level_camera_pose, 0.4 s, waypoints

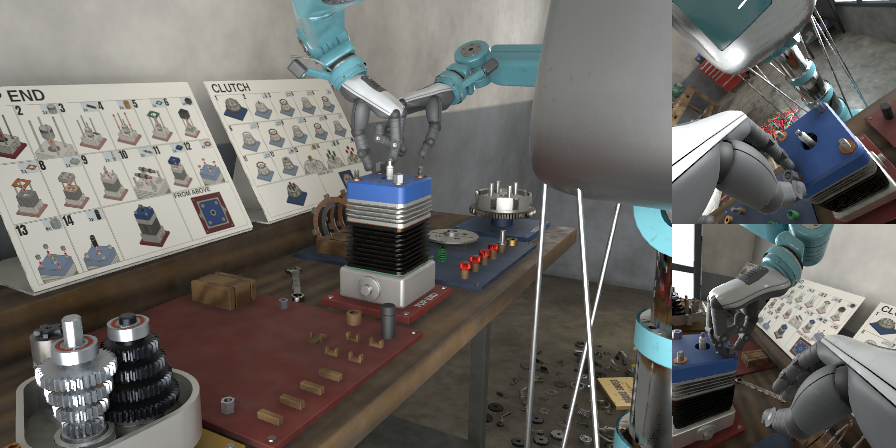R 133 130 1098, -14 86 -49, -98 -19 -5, 21, tips 15 29 125, 21 65 125, 4 65 125. L 66 138 982, -1 100 0, -91 -1 42, 7, tips 17 -31 124, 17 -63 126, 7 -45 63. Base. Camera 340, 0 23 97, 100 1 0
R533532524486586451402481495021t500500500i500500500m500500500 L516535495499600500409499542007t500500500i500500500m500500500 B500500500

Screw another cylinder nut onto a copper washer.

R533532524486586452402481495021t501501500 L516534495500600499409500459012t499503500i498497499m499501510
